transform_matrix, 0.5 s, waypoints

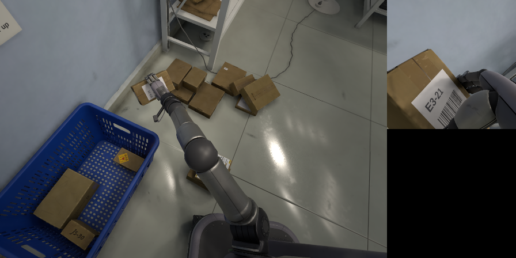R 493 -665 368, 41 -56 -72, 54 -48 69, 81, tips 13 -15 101, 18 90 103, 4 87 106, -11 92 100. Base. Camera 305 -117 1104, -3 -46 -89, -99 -13 10
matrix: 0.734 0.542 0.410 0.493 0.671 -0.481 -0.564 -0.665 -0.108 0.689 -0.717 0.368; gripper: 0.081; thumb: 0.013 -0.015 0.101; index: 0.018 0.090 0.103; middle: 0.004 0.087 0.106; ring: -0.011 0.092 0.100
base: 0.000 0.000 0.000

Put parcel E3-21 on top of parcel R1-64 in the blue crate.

matrix: 0.734 0.542 0.410 0.493 0.670 -0.480 -0.566 -0.665 -0.110 0.690 -0.715 0.369; gripper: 0.076; thumb: 0.010 -0.008 0.102; index: 0.017 0.081 0.105; middle: 0.004 0.074 0.107; ring: -0.011 0.092 0.101
base: 0.068 0.031 0.247
